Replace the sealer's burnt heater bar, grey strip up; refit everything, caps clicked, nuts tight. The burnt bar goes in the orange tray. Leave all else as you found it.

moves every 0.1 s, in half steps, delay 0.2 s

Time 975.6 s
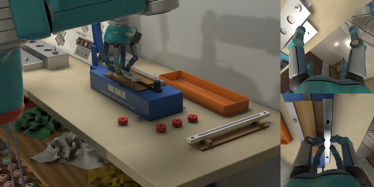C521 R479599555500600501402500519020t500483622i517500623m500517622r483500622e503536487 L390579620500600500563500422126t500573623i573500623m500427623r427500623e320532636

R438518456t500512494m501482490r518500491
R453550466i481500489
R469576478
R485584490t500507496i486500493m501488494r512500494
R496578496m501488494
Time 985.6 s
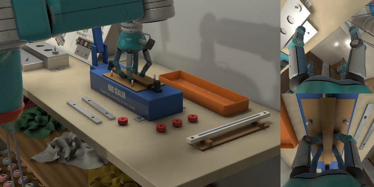C521 R490608562500600500402500519037t500477624i527500624m500528624r477500624e501543492 L390579620500600500563500422126t500573623i573500623m500427623r427500623e320532636

R499498499t500518491i473500487m500473487r524500487
R499486499t500517491i475500487m500475488
R499470499
R496456499i476500488
R487450499e499468499
R460460500
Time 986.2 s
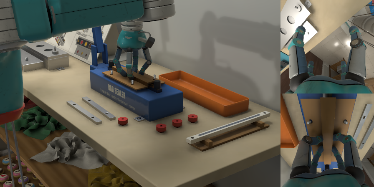C521 R490603562500600500402500519032t500479623i525500623m500525623r479500622e501541492 L390579620500600500563500422126t500573623i573500623m500427623r427500623e320532636

R431472500
R408486501
R396492506
R392496514
R394496526
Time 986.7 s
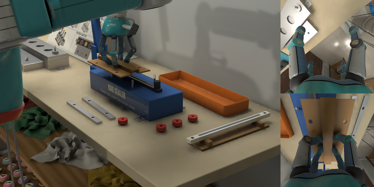C521 R474598563500600500402500519032t500479623i525500623m500525623r479500622e498536497 L390579620500600500563500422126t500573623i573500623m500427623r427500623e320531636

R402498542
R409500555
R415504563501500501500
R419516565
R431538554
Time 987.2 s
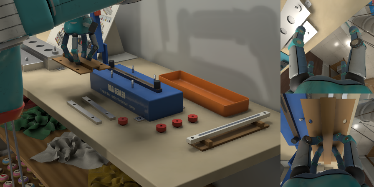C521 R448598573500600500402500519032t500479623i525500623m500525623r479500622e483536514 L390579620500600500563500422126t500573623i573500623m500427623r427500623e320531636

R447560542
R472578523
R488582508
R497566500
R499546499
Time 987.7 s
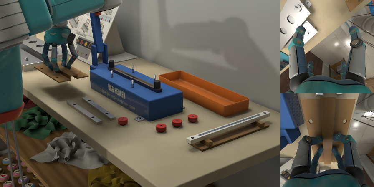C521 R434615585500600500402500519032t500479623i525500623m500525623r479500622e470547524 L390579620500600500563500422126t500573623i573500623m500427623r427500623e320531636

R500528500500500500500
R499516499
R500506497
hold
Ri476501488m501476488r522501488
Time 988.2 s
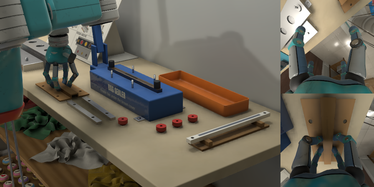C521 R434623585499600500402499519032t500479623i525500623m500525623r479500622e469551524 L390579620500600500563500422126t500573623i573500623m500427623r427500623e320531636

Ri476501488m501476488r522501488
Rt500512495i482501493m501483493r516501493
R500496500t500503498i495500498m500495498r505500498
R500494500t500499500i501500500m500501500r499500500
R497492500t500498500i502500500m500502500r498500500
R499490499t500497500i503500500m500503500r497500500
R499480499t500495500i504500500m500504500r495500500
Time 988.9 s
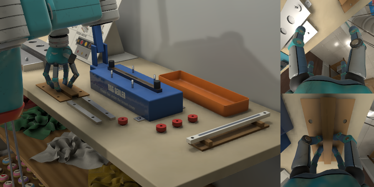C521 R434623585500600500402500519037t500476623i527500623m500527623r476500623e469551524 L390579620500600500563500422126t500573623i573500623m500427623r427500623e320531636

R501466499t500491500i508500500m500508500r491500500
R503440497t500492500i506500500
R509418492t500495500i502500500m500502500r495500500
R526408483
R545412470t500505500i495500500m500495500r505500500
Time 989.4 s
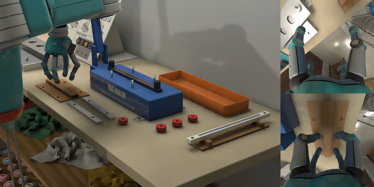C521 R435611584500600500402500519053t500467623i534500623m500534623r468500623e472544523 L390579620500600500563500422126t500573623i573500623m500427623r427500623e320531636

R565434456i495500500m500495500r505500500
R580458445t500505500i494500500m500495500
R587480441t500505500i494500500m500495500r505500500
R590492441t500501500i498500500m500499500r501500500
R590498441t500509497i486500495m500487496r513500496
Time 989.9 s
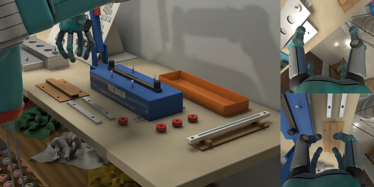C521 R453596572499600500402499519042t500473623i528500623m500528623r473500623e488535509 L390579620500600500563500422126t500573623i573500623m500427623r427500623e320531636

R591500439t500501500i498500500m500497500r501500500
R591498439t500507497i489500496m500489496r510500496
R593498440t500497502i505500502m500503502r496500502
R590498441
R591498439t500496502i506500502
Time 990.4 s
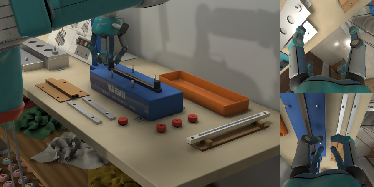C521 R478596556499600500402499519027t500479621i519500621m500519621r481500621e502535489 L390579620500600500563500422126t500573623i573500623m500427623r427500623e320531636

R591498439
R588498442
R576500450501500499500
R560504459
R535512475
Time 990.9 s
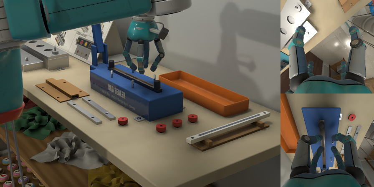C521 R501597541499600500402499519035t500475623i524500623m500524623r476500623e508535469 L390579620500600500563500422126t500573623i573500623m500427623r427500623e320531636

R515520489
R504526498
R500528500
R497526500
R499518499t500506500i495500500m500494500r505500500
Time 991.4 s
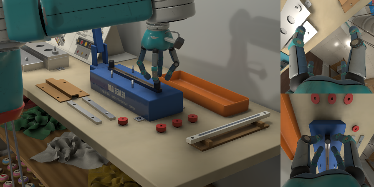C521 R506603538500600500402500518035t500475623i524500623m500524623r476500623e509538466 L390579620500600500563500422126t500573623i573500623m500427623r427500623e320531636

R499510499
Rr505500500
Rt500506500i495500500m500494500r506500500
Rt500506500i495500500m500494500r505500500
Ri495500500m500494500r506500500
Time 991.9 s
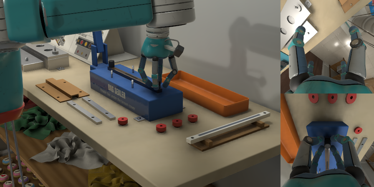C521 R506606537500600500402500518023t500482623i520500623m500518623r481500623e509540466 L390579620500600500563500422126t500573623i573500623m500427623r427500623e320531636

Rt500506500i495500500m500494500r506500500
Rt500506500i495500500m500499499r506500500
Rt500501500i495500500m500499499r504500500
Rt500503498i497500499m500494498r504500498
Rt500517489i478500486m500473484r524500484
Rt500529478i464500468m500460466r538500466
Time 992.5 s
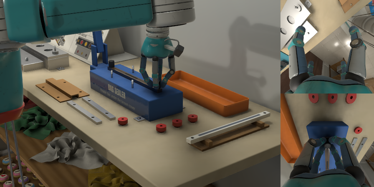C521 R506606537500600500402500519015t500487624i514500624m500515624r486500625e509540466 L390579620500600500563500422126t500573623i573500623m500427623r427500623e320531636

R499494499t500534470i459500455m500456452r543500453
R499490499t500533471i459500457m500456453r542500455
R499484499i460500458m500457454
R499478499t500532472
R499472499
R499482499
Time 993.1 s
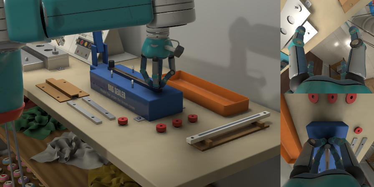C521 R506604538500600500402500519010t500489622i512500622m500513623r488500623e509539466 L390579620500600500563500422126t500573623i573500623m500427623r427500623e320531636

R500484500
R500486500
R499488499
R499490499
hold
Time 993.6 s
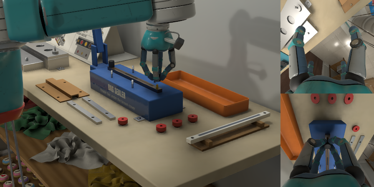C521 R506601538500600500402500519010t500489622i512500622m500513623r488500623e509538466 L390579620500600500563500422126t500573623i573500623m500427623r427500623e320531636

hold
R497498497
R486500495t500528478i464500467m500460463r538500464
R474502493t500523484i470500476m500466473r532500474
R458508490t500519488i474501482m500470479r528500480
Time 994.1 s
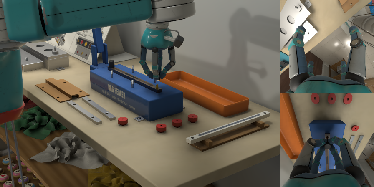C521 R505601537500600500402500519010t500489622i512500622m500513623r488500623e509537466 L390579620500600500563500422126t500573623i573500623m500427623r427500623e320531636

R452516487t500517490i477501485m500474483r525501483
R468528491t500515492i480501488m500476486r522501486
R487534497t500514492i482501489m500478487r520501487
R496528499t500513493i483501490m500479488r519501489
R499518499i484501490m500480488r518501489
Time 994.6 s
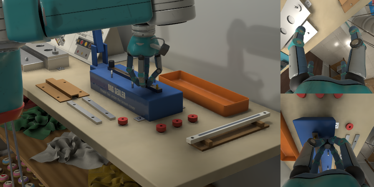C521 R497607535500600500402500518011t500488623i513500623m500513624r488500623e509540465 L390579620500600500563500422126t500573623i573500623m500427623r427500623e320531636

R499508499t500512493i484501491m500481489r517501490
Rt500512494i485501492m500481490r517501491
Ri485501492m500482490r516501491
Ri485501492r516501491
Rt500509495i489501494m500486493r512501493
R500500500t500503498i496500498m500495498r504500498
R500498500t500499500i501500500m500501500r499500500
R500496500t500498500i502500500m500502500r498500500
R500492500t500497500i503500500m500503500r497500500
R500482500t500496500i504500500m500504500r496500500e500486500
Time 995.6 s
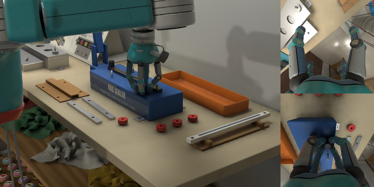C521 R497609535500600500402500518015t500486624i515500623m500515624r486500623e509541466 L390579620500600500563500422126t500573623i573500623m500427623r427500623e320531636

R499470499t500492500i508500500m500508499r492500500e497478500
R495452506i506500500m500506499
R490442518t500497500i502500500m500502499r497500500
R477450547t500496500i504500500m500504500r495500500
R463470572
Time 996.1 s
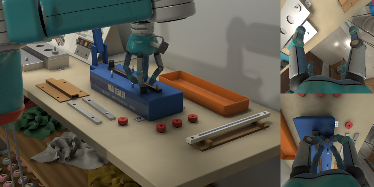C521 R497600537500600501402500519030t500478624i521500623m500521623r479500623e508536467 L390579620500600500563500422126t500573623i573500623m500427623r427500623e320532636

R455486591r497500500
R453496595
R452498596
R451498598500500500500
R451498598
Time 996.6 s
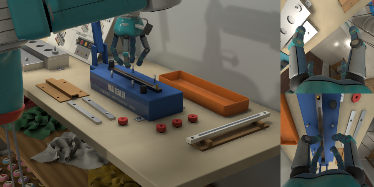C521 R486596561500600500402500519035t500476624i524500623m500524623r476500623e501536490 L390579620500600500563500422126t500573623i573500623m500427623r427500623e320532636

R452498594
R458500583
R466504566
R480510541
R491518519
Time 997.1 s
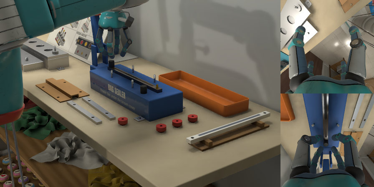C521 R474597585500600500402500518036t500476624i525500623m500525623r476500623e485539513 L390579620500600500563500422126t500573623i573500623m500427623r427500623e320532636

R499526504
R499528499
R499526499
R499520499t500505500i496500501m500495500r505500500
R499512499t500506500
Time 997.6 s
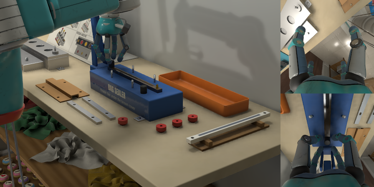C521 R473604587500600500402500519036t500476624i525500623m500525623r476500623e483543515 L390579620500600500563500422126t500573623i573500623m500427623r427500623e320532636

Rt500506500i495500500m500495500r505500500
R499498499t500506500i494500500m500494500r506500500
Rt500506500i494500500m500494500r506500500
Rt500506500i494500500m500494500r506500500
Rt500506500i494500500m500494500r506500500
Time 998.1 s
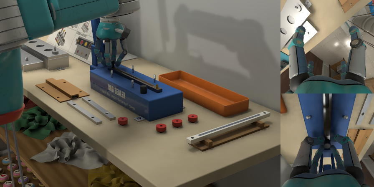C521 R473606587500600500402500519018t500485624i517500624m500517624r483500624e483544515 L390579620500600500563500422126t500573623i573500623m500427623r427500623e320532636

Rt500501499i494500499m500494499r506500499
Ri494500499m500499499r501500499
Rt500511494i487500493m500487493r513500493
Rt500524485i470500478m500470478r530500478
Rt500532476i461500462m500460463r540500462
R499492499t500526482i466500472m500465472r535500472
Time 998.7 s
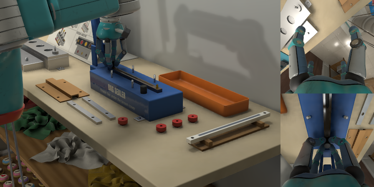C521 R473606586500600500402500519013t500487623i513500624m500514623r486500623e483544515 L390579620500600500563500422126t500573623i573500623m500427623r427500623e320532636

R499488499
R499484499t500527481i466500471m500464470r536500470
R499478499t500529477i463500465m500461464r539500464
R499476499t500532474i460500460m500459459r541500459
R499484499i460500459
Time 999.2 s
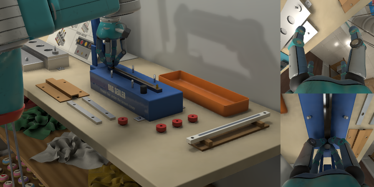C521 R473603586500600500402500519010t500489623i512500623m500513623r488500622e483543515 L390579620500600500563500422126t500573623i573500623m500427623r427500623e320532636

R500486500
R499486499
R499486499
R499490499
hold
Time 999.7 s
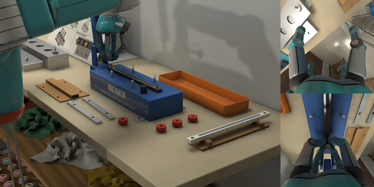C521 R473601587500600500402500519010t500489623i512500622m500513623r488500622e483541515 L390579620500600500563500422126t500573623i573500623m500427623r427500623e320532636

R499496499
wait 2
R493498486t500529477i462500464m500461463r539500464
R486500474t500525483i467500473m500466473r534500473
R479508460t500520487i472500480m500471479r528500480
R473516455t500518490i476500484m499474484r525500484
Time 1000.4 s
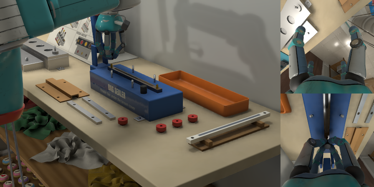C521 R472600585500600500402500519010t500489623i512500623m500513623r488500622e485540513 L390579620500600500563500422126t500573623i573500623m500427623r427500623e320532636

R481528467t500516491i479500486m499477486r522500486
R492534485t500515492i481500488m499479488r520500488
R497530497t500514493i482500490m499481489r519500489
R497518500t500513493i483500490m499482490r518500490
R499508499t500512494i484500491r517500491
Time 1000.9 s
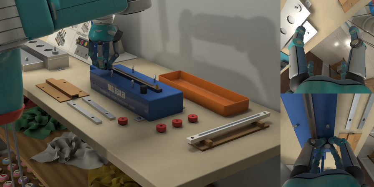C521 R468608578500600500402500519011t500488623i512500623m500513623r487500623e489543509 L390579620500600500563500422126t500573623i573500623m500427623r427500623e320532636

Rm499483491r516500491
Rm499483491r517500491
Rm499483491
Rt500509496i488500494m499487494r513500494
R500498500t500503499i496500498m500495498r504500498
Rt500499500i501500500m500501500r499500500
R500496500t500498500i502500500m500502500r498500500
R499492499t500497500i503500500m500503500r497500500
R499482499t500496499i504500499m500504499r496500499
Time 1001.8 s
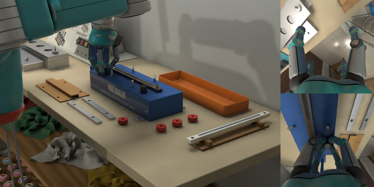C521 R468609578500600500402500519015t500486624i514500624m500515624r485500624e489543510 L390579620500600500563500422126t500573623i573500623m500427623r427500623e320532636

R500470497t500491499i508500499m500508499r492500499
R508462494t500493500i506500500m500506500r494500500
R519460485t500497500i503500500m500502500r497500500
R543470469t500498500i503500500m500502500r498500500
R568484450i502500500
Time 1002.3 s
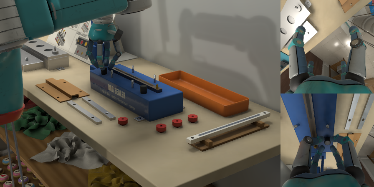C521 R469603577500600500402500519030t500478623i521500623m500522623r479500623e490540507 L390579620500600500563500422126t500573623i573500623m500427623r427500623e320532636

R579496441500498500500
R573500444
R554508460
R531516477
R513524488
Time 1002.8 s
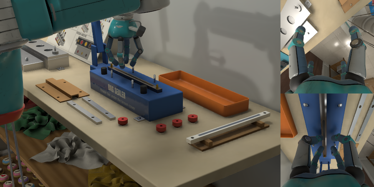C521 R488601563500600500402500518032t500477623i523500623m500523623r478500623e500539493 L390579620500600500563500422126t500573623i573500623m500427623r427500623e320532636

R504530496
R499528499
R497522500
R497512500
Rt500505500i497500500m500496500r504500500
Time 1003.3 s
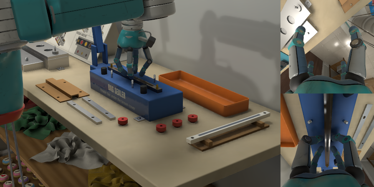C521 R490608562500600500402500518032t500477623i523500623m500523623r478500623e501543492 L390579620500600500563500422126t500573623i573500623m500427623r427500623e320532636

R499498499i496500500
R499498499500502500500t500505500i496500500m500495500r504500500
Rt500506500i496500500m500495500r505500500
Rt500502499i499500499m500498499r501500499
Rt500508496i490500495m500489495r510500495
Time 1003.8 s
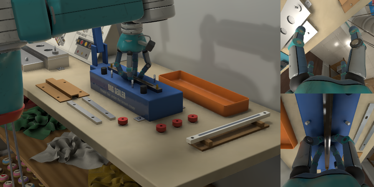C521 R490609562500600500402500518025t500481624i520500623m500520623r481500623e501543492 L390579620500600500563500422126t500573623i573500623m500427623r427500623e320532636

Rt500513492i481500490m500481489r518500490
R500494500t500517491i476500487m500476486r523500487
R499484499i478500488
R500470500m500478488
R503458500t500515492
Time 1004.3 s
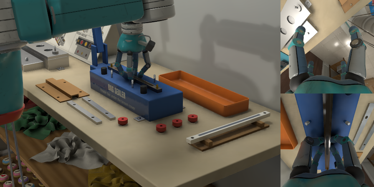C521 R490607562500600500402500518020t500484622i518500622m500517622r483500622e501543492 L390579620500600500563500422126t500573623i573500623m500427623r427500623e320532636

R513452501
R541462502503502497500
R568476504502502494500
R591488506502502494500
R601494509504500496500
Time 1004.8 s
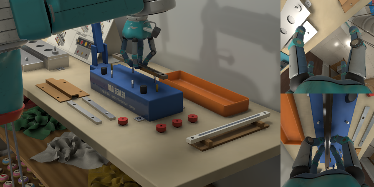C521 R498599563502600501402501519020t500484622i518500622m500517622r484500622e501538491 L390579620500600500563500422126t500573623i573500623m500427623r427500623e320532636

R604498509505500494500
R607500509505502494500
R600506508504502493500
R590518507504502493500
R567542506
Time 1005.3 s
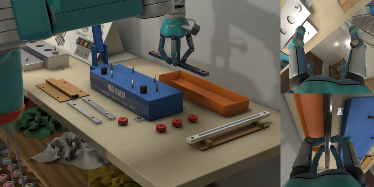C521 R529600565507600505402506521020t500484622i518500622m500517622r484500622e500542495 L390579620500600500563500422126t500573623i573500623m500427623r427500623e320532636

R541558502503502497500
R520550502
R507532501
R500514500
hold
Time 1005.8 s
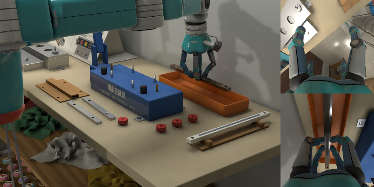C521 R537612566509599506403507521020t500484622i518500622m500517622r484500622e495550501 L390579620500600500563500422126t500573623i573500623m500427623r427500623e320532636

hold
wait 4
R500504497
R501514496
R501528496
R501536499
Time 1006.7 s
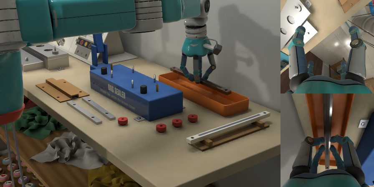C521 R537614566509599506403507522020t500484622i518500622m500517622r484500622e495552501 L390579620500600500563500422126t500573623i573500623m500427623r427500623e320532636

R500532500
R497522500r520501489
R499514499
R499510499
R499504499
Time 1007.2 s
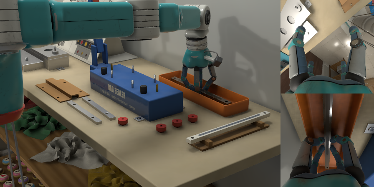C521 R538622566509599506403507522020t500484622i518500622m500517622r484500622e494557503 L390579620500600500563500422126t500573623i573500623m500427623r427500623e320532636

hold
hold
Rt500508496i489500495m500488494r511500495
Rt500501500i499500500m500499500r501500500
Rt500498500i501500500m500501500r499500500
Rt500498500i503500500m500503500r498500500
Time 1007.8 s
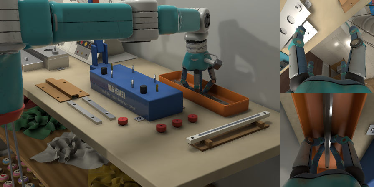C521 R538623566509599506403507522021t500483623i518500622m500518622r483500622e493557503 L390579620500600500563500422126t500573623i573500623m500427623r427500623e320532636

Rt500497499i503500500m500503500r497500499
Rm500503500
Ri503500500
Rm500503501
Ri503500501m500503501
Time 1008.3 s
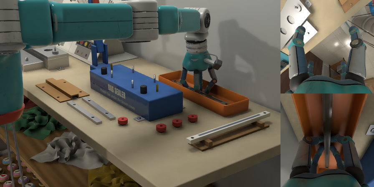C521 R538623566509599506403507522027t500479622i520500621m500520622r479500622e493557503 L390579620500600500563500422126t500573623i573500623m500427623r427500623e320532636

Ri503500501m500504501
R499496499
R499494499i503500501m500504501
R499486499i503500501
R499476499i501500501
R497456497t500499500i498500500m500499500
